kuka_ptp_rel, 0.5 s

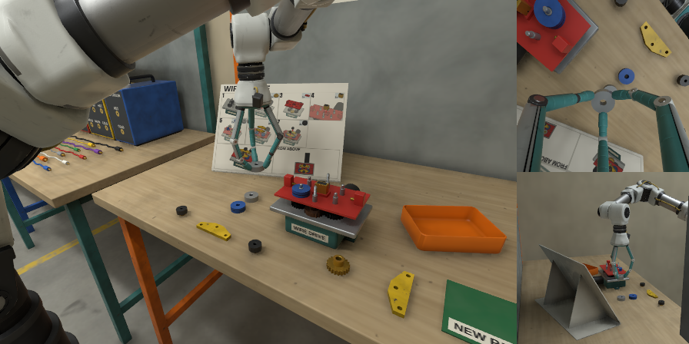R joints -44 131 47 103 -68 75 119, 512 -230 933, 0 -1 -100, -21 98 -1, 33, tips 0 -22 199, 20 12 200, -20 12 199. Torso joints 269. Base. Camera -4 -593 1205, 74 52 -42, 55 -83 -5

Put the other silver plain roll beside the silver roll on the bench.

PTP_REL {A1 -7.93, A2 10.54, A3 2.76, A4 -0.63, A5 -1.73, A6 -7.11, A7 -2.56}
GRIP(18.3)
